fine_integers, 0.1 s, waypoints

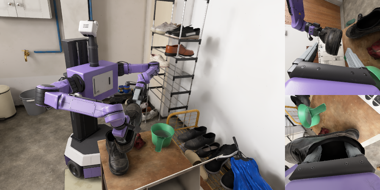R 556 -290 731, -3 50 -87, 25 -84 -49, 75. L 474 -102 800, 32 -85 -41, -15 38 -91, 90. Base. Camera 951 -834 1277, -46 77 -43, 84 54 6
55614,-28961,73053,-25989,-3479,-491,7514,47413,-10161,79967,-4519,24507,-15806,8995,0,0,0

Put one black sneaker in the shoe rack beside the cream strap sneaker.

55495,-28996,73160,-25908,-3365,-537,9400,48330,-13630,78251,-4490,24953,-15278,8994,2,-9,-10
